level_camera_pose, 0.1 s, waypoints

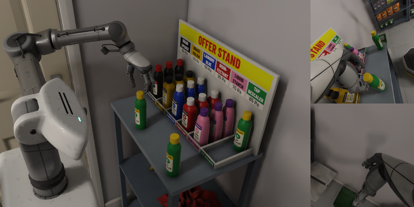R 388 391 167, 0 100 0, 89 0 45, 104, tips 9 -10 133, 25 112 135, 7 113 135, -11 113 131. L -60 618 989, 0 100 0, -85 0 52, 47, tips 13 -19 134, 25 -82 136, 6 -82 135, -11 -44 71. Base. Camera 826, 0 58 82, 100 0 0
R597598292500600500589500545104t500500500i500500500m500500500r500500500 L485655497500600500415500552047t500500500i500500500m500500500r500500500 B500500500

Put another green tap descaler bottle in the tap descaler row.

L485658497500600499415500553042t501496500i500504500m501503500r500500499
